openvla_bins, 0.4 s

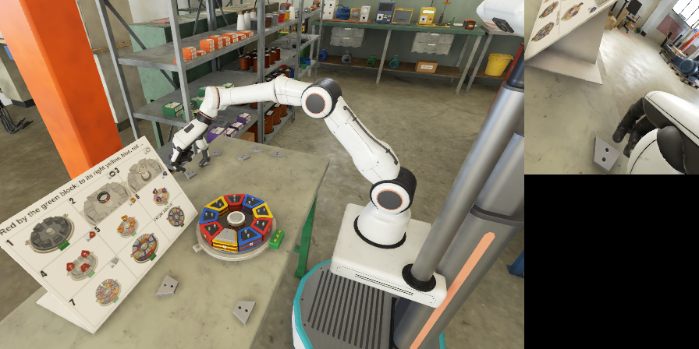R -278 -24 1129, -2 82 57, -84 29 -45, 33, tips 22 29 161, 22 105 162, 9 62 105, -14 57 94, -30 55 85. Base. Camera 660, 0 -81 -58

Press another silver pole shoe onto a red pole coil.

128 128 128 128 128 129 63 128 128 128 128 128 128 128 128 128 128 128 128 128 128 128 128 128 128
